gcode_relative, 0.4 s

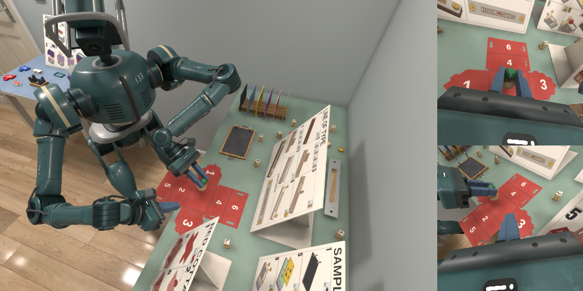R 517 -94 889, 10 78 -62, 99 -13 1, 0. L 484 44 853, 77 18 -61, 28 -96 7, 23. Base. Camera 882 -231 1551, -51 45 -73, 67 75 -1

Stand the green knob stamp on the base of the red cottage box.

T2 G91 G1 X-6.3 Y-2.2 Z-2.1 A5.0 B-6.1 C-3.4 S0.0
